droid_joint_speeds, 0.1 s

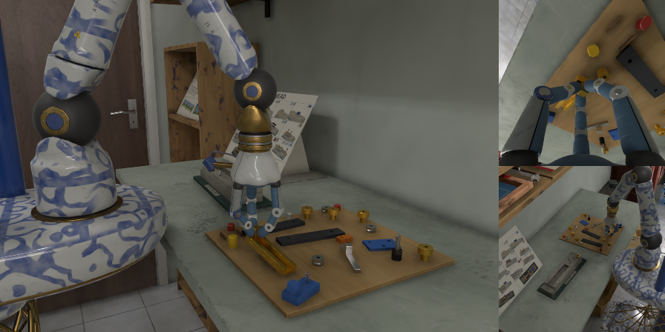R joints 25 18 -6 131 4 31 -47, 349 -169 63, 0 1 -100, 98 22 0, 9, tips 0 -11 145, 12 5 146, -12 4 147. Torso joints 587. Base. Camera 39 -784 351, 42 87 -24, 90 -44 -1

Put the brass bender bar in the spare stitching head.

[-0.26, -0.41, 0.28, 0.02, -0.21, 0.35, -0.34, 1.00, 0.000, 0.017, -0.009, -0.026, -0.004, -0.016, 0.037, -0.011, -0.026, 0.000, 0.000, 0.000, 0.00]
